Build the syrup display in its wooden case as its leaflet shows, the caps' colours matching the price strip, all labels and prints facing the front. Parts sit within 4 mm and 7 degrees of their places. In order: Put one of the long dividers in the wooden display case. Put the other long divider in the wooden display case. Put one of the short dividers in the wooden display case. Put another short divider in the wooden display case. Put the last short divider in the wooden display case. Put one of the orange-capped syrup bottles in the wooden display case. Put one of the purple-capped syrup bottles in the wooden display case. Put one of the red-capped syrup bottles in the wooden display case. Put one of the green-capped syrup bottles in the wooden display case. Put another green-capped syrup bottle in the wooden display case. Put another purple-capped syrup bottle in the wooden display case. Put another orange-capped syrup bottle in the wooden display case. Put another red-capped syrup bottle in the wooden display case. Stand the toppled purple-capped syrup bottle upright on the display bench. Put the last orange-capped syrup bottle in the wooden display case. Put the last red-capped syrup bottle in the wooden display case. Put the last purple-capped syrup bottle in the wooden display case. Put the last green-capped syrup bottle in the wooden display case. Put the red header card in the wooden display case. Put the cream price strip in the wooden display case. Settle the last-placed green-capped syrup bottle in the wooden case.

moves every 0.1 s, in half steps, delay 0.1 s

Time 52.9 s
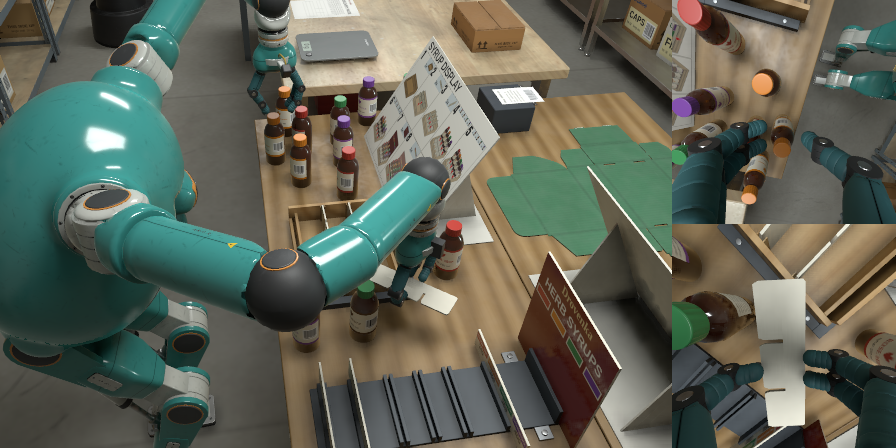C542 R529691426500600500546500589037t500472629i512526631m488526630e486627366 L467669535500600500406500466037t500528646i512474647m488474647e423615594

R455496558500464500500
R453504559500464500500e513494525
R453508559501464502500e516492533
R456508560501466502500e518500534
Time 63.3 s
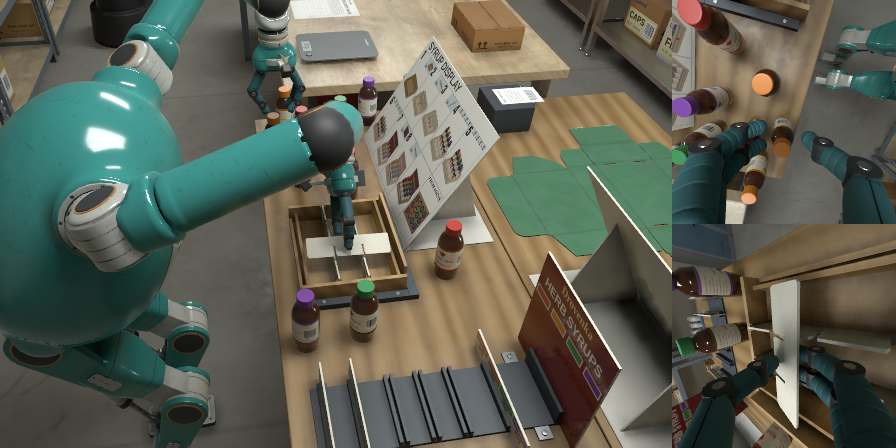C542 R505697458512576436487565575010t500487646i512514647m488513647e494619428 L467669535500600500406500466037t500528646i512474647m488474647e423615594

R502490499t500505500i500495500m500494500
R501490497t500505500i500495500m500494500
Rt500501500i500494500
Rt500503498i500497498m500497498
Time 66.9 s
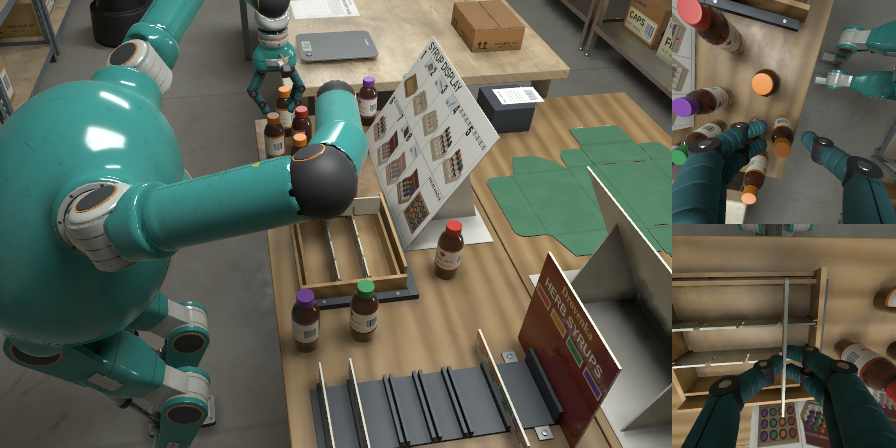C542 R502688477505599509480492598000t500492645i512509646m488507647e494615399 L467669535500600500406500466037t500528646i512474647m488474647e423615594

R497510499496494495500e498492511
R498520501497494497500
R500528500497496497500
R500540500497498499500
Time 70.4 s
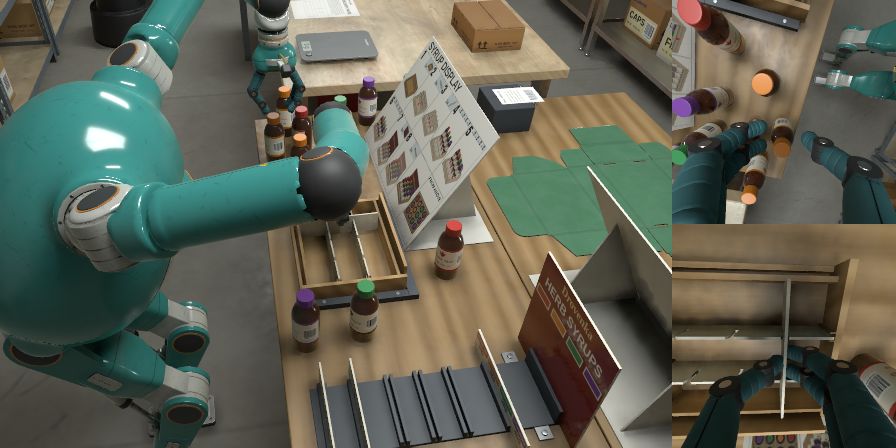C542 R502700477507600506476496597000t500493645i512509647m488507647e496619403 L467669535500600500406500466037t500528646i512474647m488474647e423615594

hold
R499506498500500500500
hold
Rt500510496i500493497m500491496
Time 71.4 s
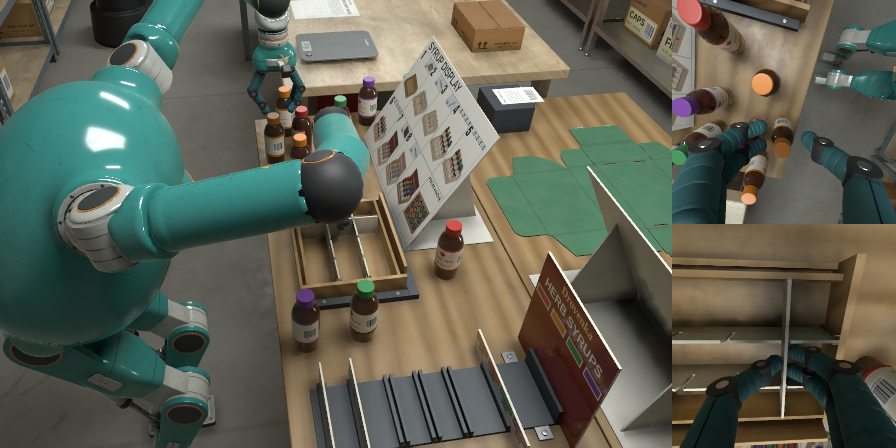C542 R502701477507600506476496597005t500489645i512512647m488510647e497620403 L467669535500600500406500466037t500528646i512474647m488474647e423615594

R501452497500502500500i500503500
R501444496500504500500
R502450480500512500500
R503468454501522502500e483476453
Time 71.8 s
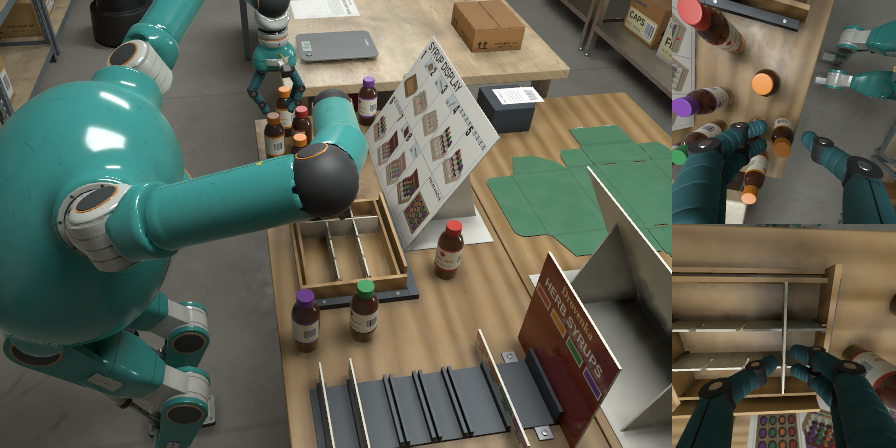C542 R502691476507600506478496598013t500484645i512515647m488515647e495616401 L467669535500600500406500466037t500528646i512474647m488474647e423615594

R505474430501530504500e478478431
R507474417501536502500
R507474413501538502500
R507474413501538502500
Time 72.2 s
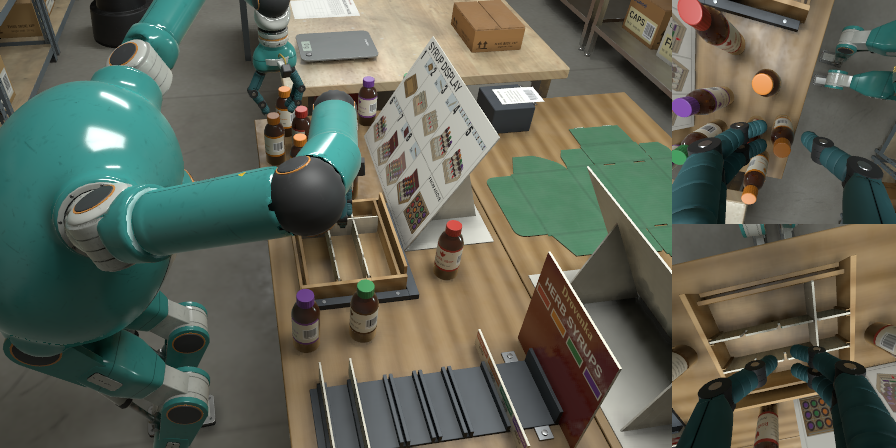C542 R503685461508600505502495600013t500484645i512515647m488515647e491612388 L467669535500600500406500466037t500528646i512474647m488474647e423615594

R507472411501538502500
R507472411503538501500e453496421
R507474413501538502500e451496426
R507474413501540504500e450502431
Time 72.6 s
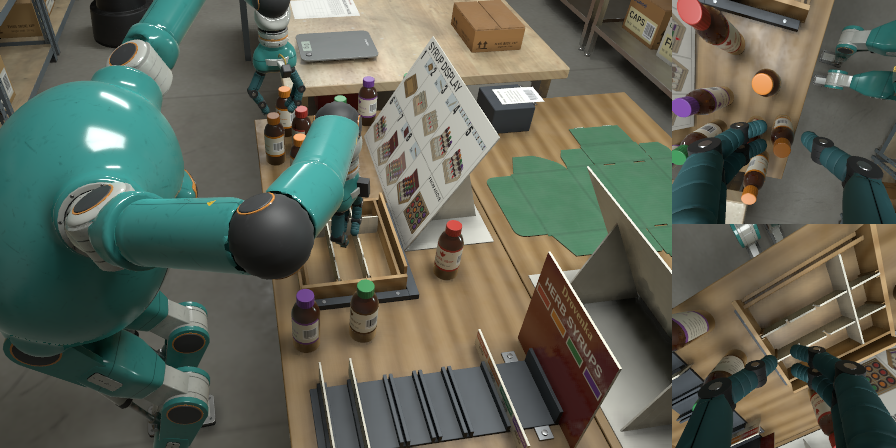C542 R504680442508600505530493595013t500484645i512515647m488515647e482611369 L467669535500600500406500466037t500528646i512474647m488474647e423615594

R507474413501538502500e449508433
R507474411501538502500e446512437
R506478409501538502500e445516441
R507484411501538502500
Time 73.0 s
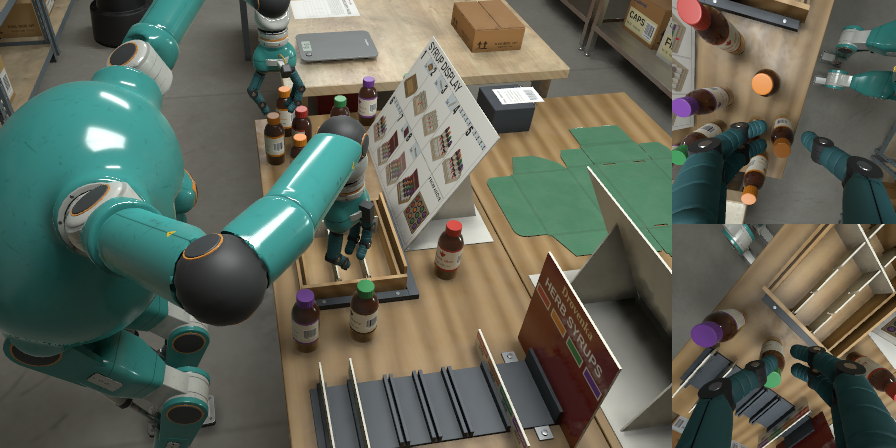C542 R506674423507600504556492582013t500484645i512515647m488515647e470613355 L467669535500600500406500466037t500528646i512474647m488474647e423615594

R507498413501538502500
R507516413501540502500
R506530415500540500500
R507540417500538500500
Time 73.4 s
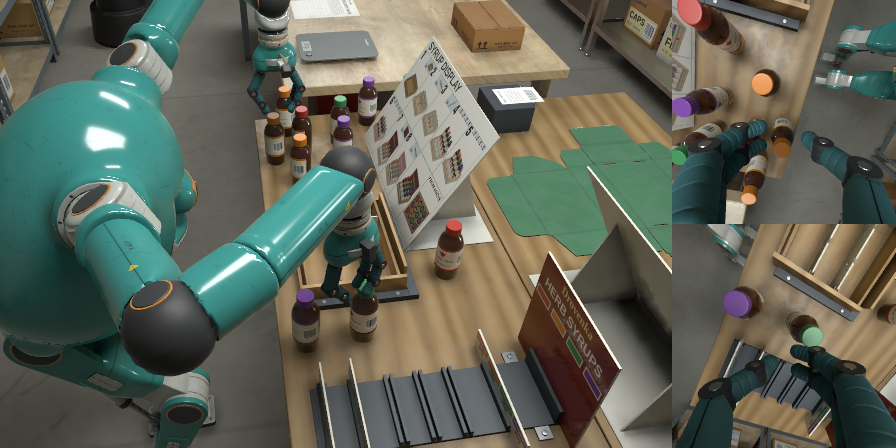C542 R507675403507600503578492562013t500484645i512515647m488515647e459618343 L467669535500600500406500466037t500528646i512474647m488474647e423615594

R506546421501538502500
R506548421503538501500
R506546421502538499500
R506546421500538500500
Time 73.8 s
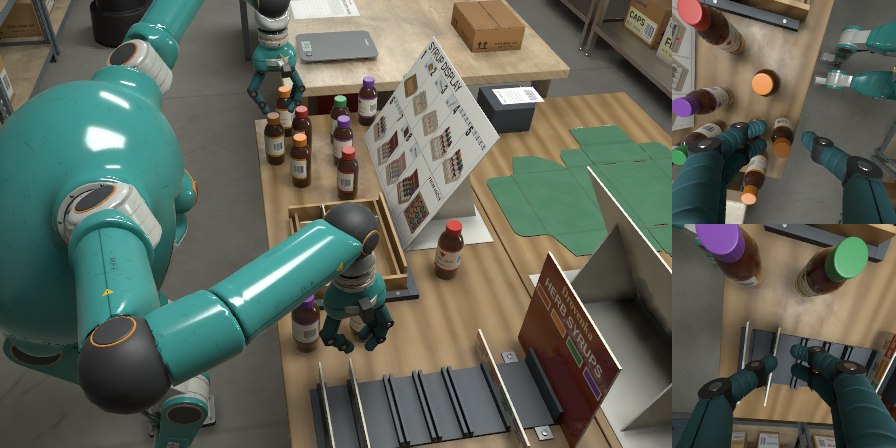C542 R508685386508600503592492537013t500484645i512515647m488515647e449624336 L467669535500600500406500466037t500528646i512474647m488474647e423615594

R506536439500530500500
R504526456500520500500
R503514478500510500500
R501504491
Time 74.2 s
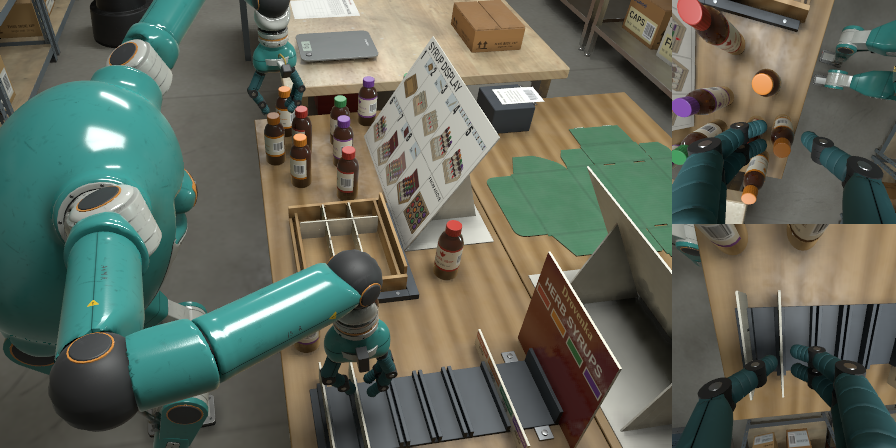C542 R509692374508600501598492518013t500484645i512515647m488515647e442627333 L467669535500600500406500466037t500528646i512474647m488474647e423615594

hold
hold
R499520503
R499540503
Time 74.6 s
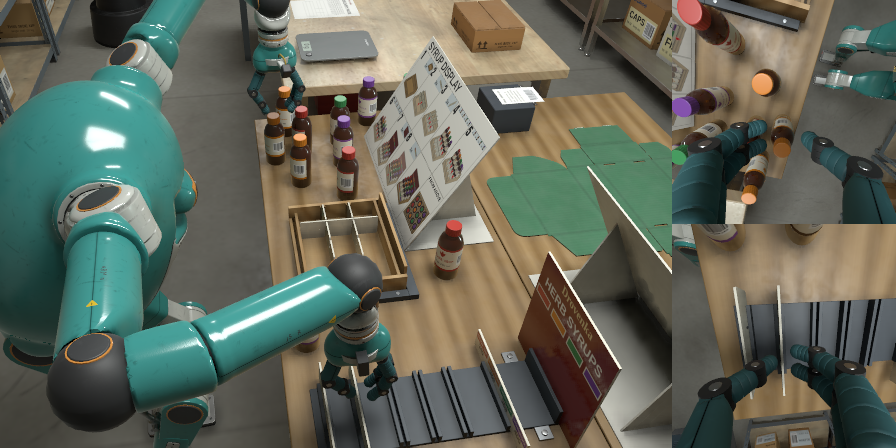C542 R509692373508600501598492518013t500484645i512515647m488515647e442627333 L467669535500600500406500466037t500528646i512474647m488474647e423615594

R499542503500502500500
R501534502t500504500i500496500m500495500
R500524500i500495500m500494500
R500516500t500504500i500495500m500494500
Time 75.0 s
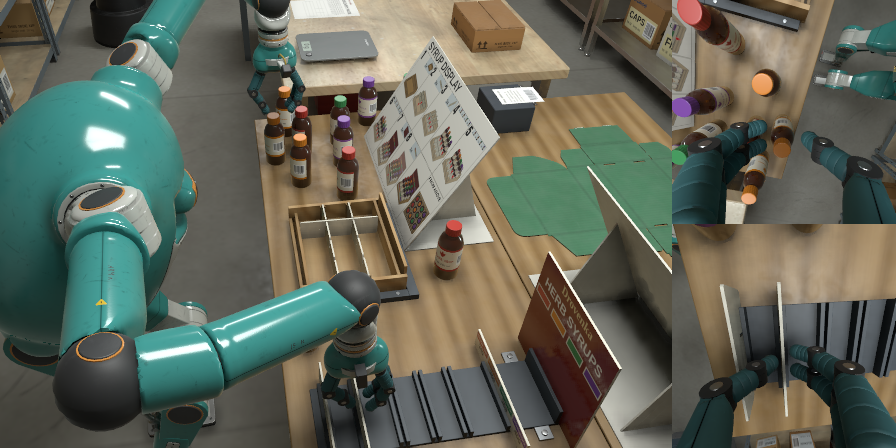C542 R509701374508600501598492517008t500487645i512512647m488512647e443627334 L467669535500600500406500466037t500528646i512474647m488474647e423615594

Rt500504500i500495500m500494500
Rt500504501i500495500m500494500
Rt500504500i500495500
Rt500502499i500498499m500497498
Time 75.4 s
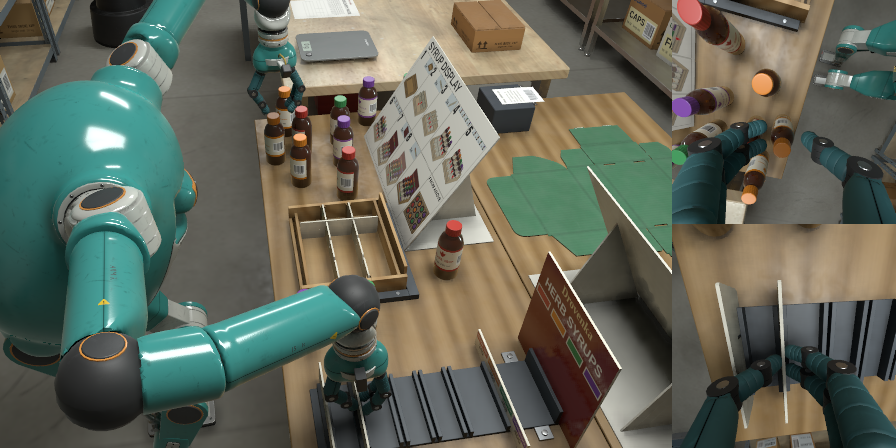C542 R509702374508600501598492517000t500490646i512508647m488507648e444627334 L467669535500600500406500466037t500528646i512474647m488474647e423615594

Rt500507496i500496497m500494496
Rt500511494i500493496m500491495
R500498500
R498482501t500511495i500492497m500490496
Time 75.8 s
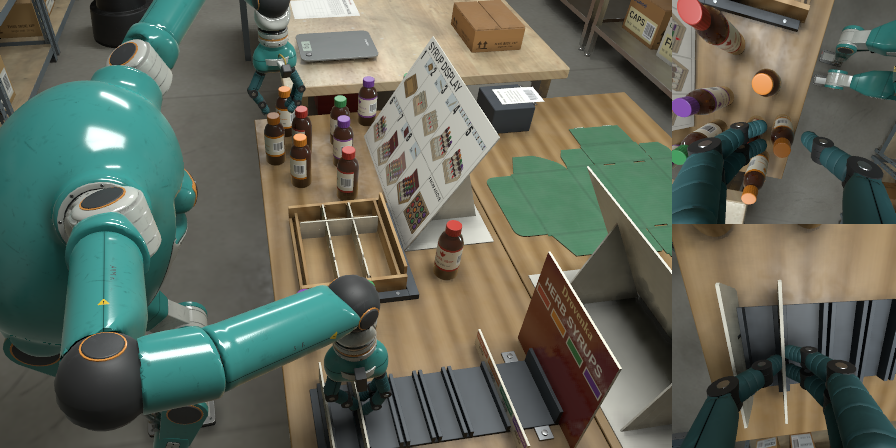C542 R509702374508600501598492517000t500491645i512507646m488507647e443627334 L467669535500600500406500466037t500528646i512474647m488474647e423615594

R498466501
R498456501
R501454502500498500500
R500460517500490500500
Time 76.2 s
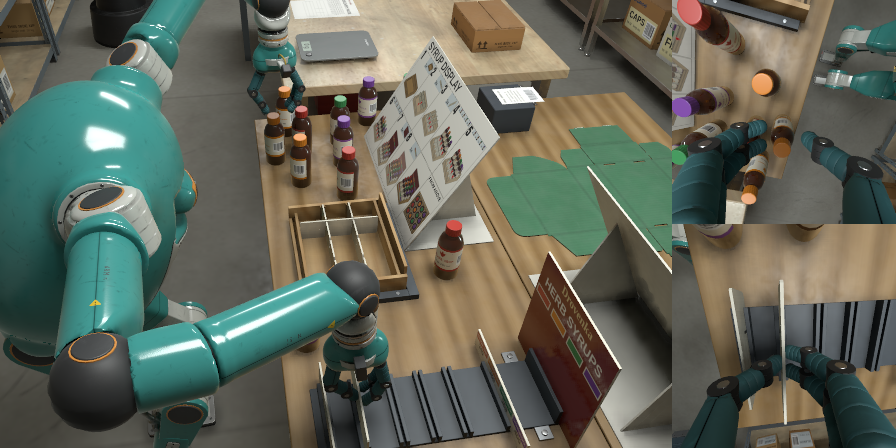C542 R509695374508600501598492517000t500491645i512507646m488506647e442627333 L467669535500600500406500466037t500528646i512474647m488474647e423615594

R498464535501480502500
R498460554499470503500
R497454565498466501500
R497450569498462501500
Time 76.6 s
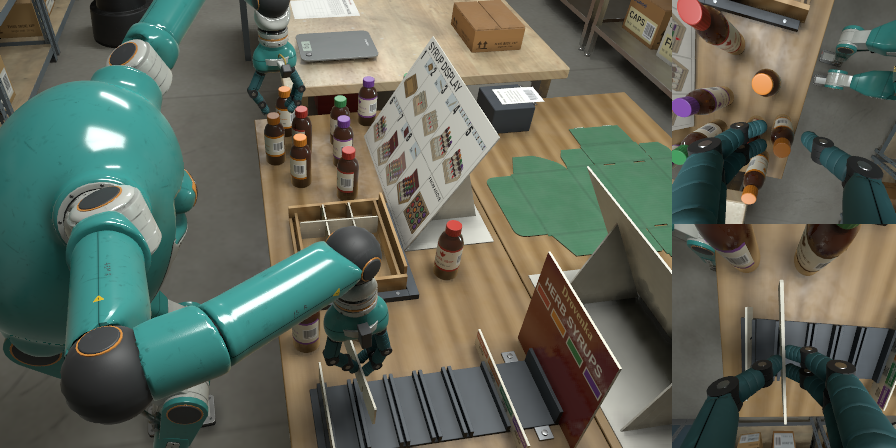C542 R509684385507600502593493537000t500491645i512507646m488506647e447625336 L467669535500600500406500466037t500528646i512474647m488474647e423615594

R495448570499462503500
R495448570501462502500e540472528
R497450569501462502500
R498448571500462500500
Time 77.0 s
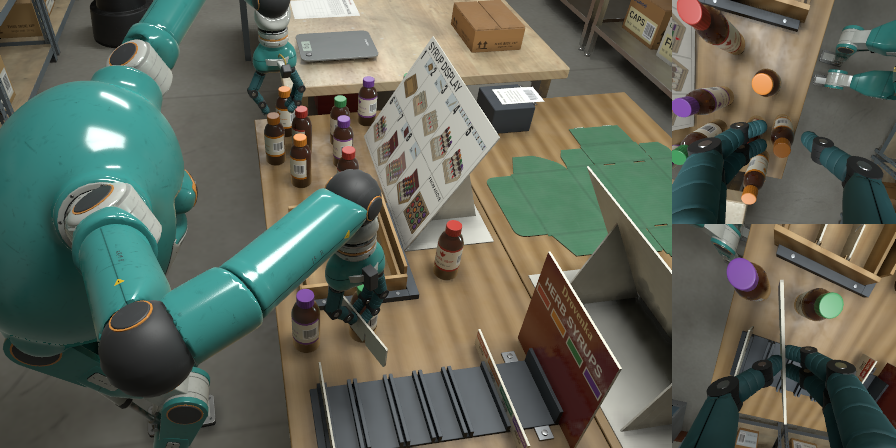C542 R508675398505600503581494558000t500491645i512507646m488506647e454621339 L467669535500600500406500466037t500528646i512474647m488474647e423615594

R496456572499462503500
R495470576501462502500
R496482580500462500500
R495494582500464500500
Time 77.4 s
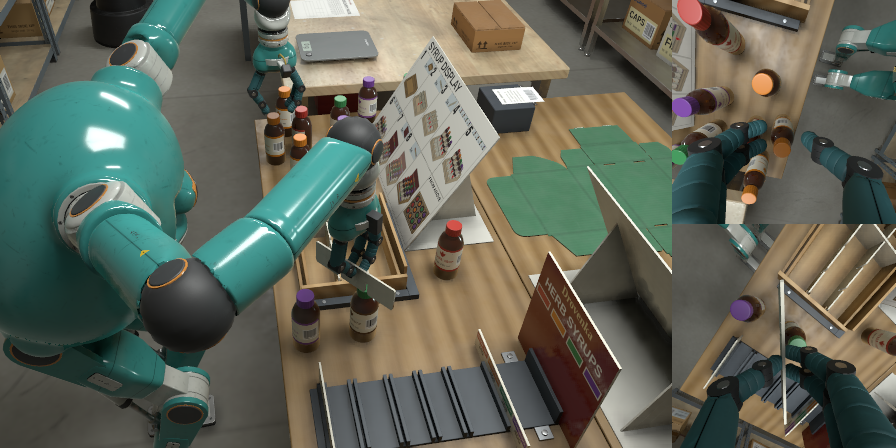C542 R507666414503600504561494579000t500491645i512507646m488506647e463615348 L467669535500600500406500466037t500528646i512474647m488474647e423615594

R495504582503464501500
R495518582503462501500e542482553
R497524582502462499500
R497528582502462499500
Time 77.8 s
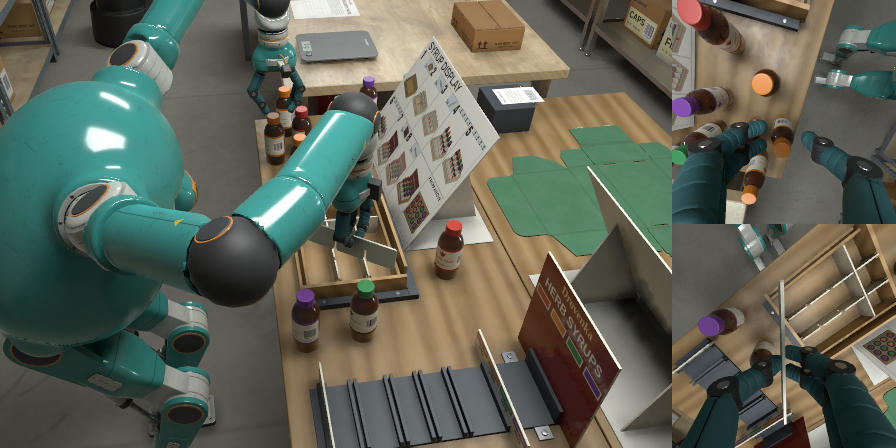C542 R506669434502600506533494594000t500491645i512507646m488506647e476610362 L467669535500600500406500466037t500528646i512474647m488474647e424615594

R496530580502462499500
R495532580502462499500
R494530579502464499500e538500565
R496530578502464499500e534500565
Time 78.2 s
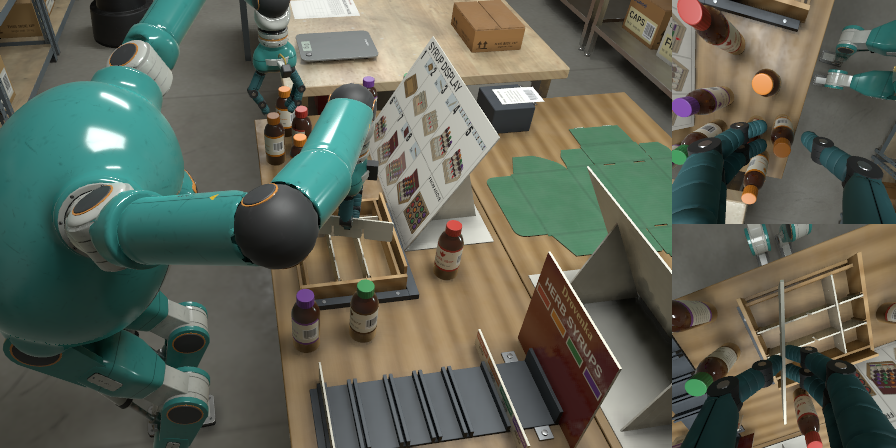C542 R505676451500600506506494600000t500491645i512507646m488506647e485610376 L467669535500600500406500466037t500528646i512474647m488474647e423615594

R496530573504464499500
R498534554502472499500
R498536530502480499500
R500538513
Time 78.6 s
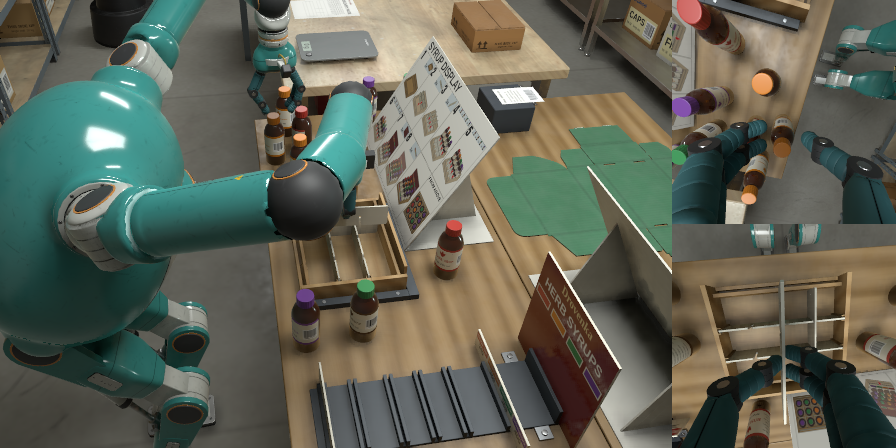C542 R504682463499600507486493599000t500491645i512507646m488506647e490612386 L467669535500600500406500466037t500528646i512474647m488474647e423615594

R499536503
R499522498
hold
hold
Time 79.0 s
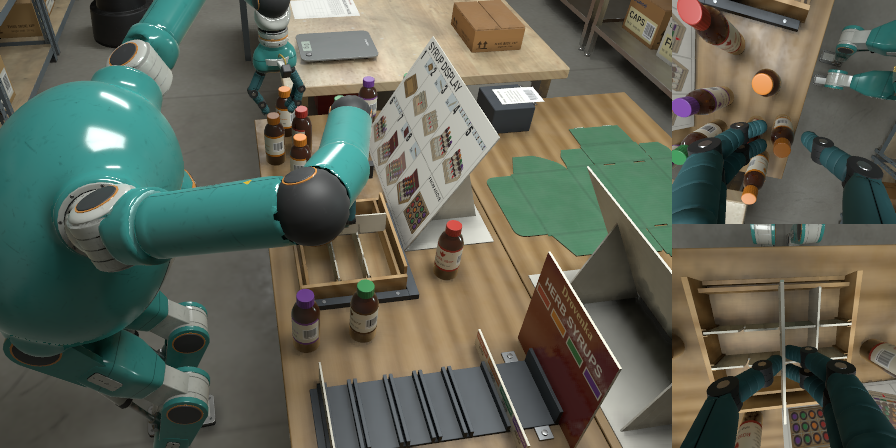C542 R504688464499600508483492598000t500491645i512507646m488506647e492615387 L467669535500600500406500466037t500528646i512474647m488474647e423615594

R500500500
R500502500500498500500
R501508502500496500500
R499516503500494500500
R498524501
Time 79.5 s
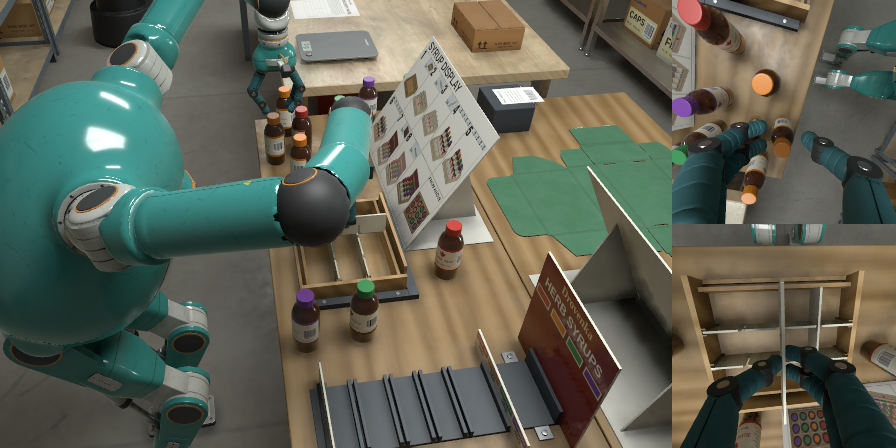C542 R504689464499600508482492598000t500491645i512507646m488506647e492616387 L467669535500600500406500466037t500528646i512474647m488474647e423615594

R500530500500498500500
R502538499e506512504
R500546500e507514508
R500542500
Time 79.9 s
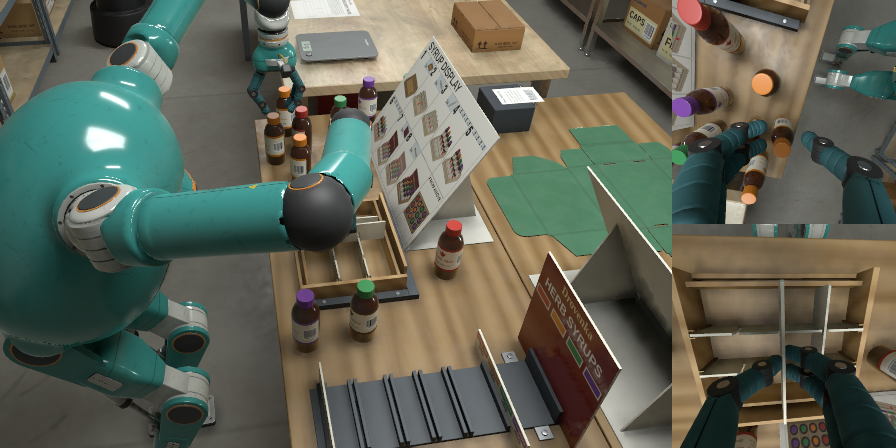C542 R504695464498600508480492598000t500491645i512507646m488506647e493619388 L467669535500600500406500466037t500528646i512474647m488474647e423615594

R500532500
R500516500
hold
hold
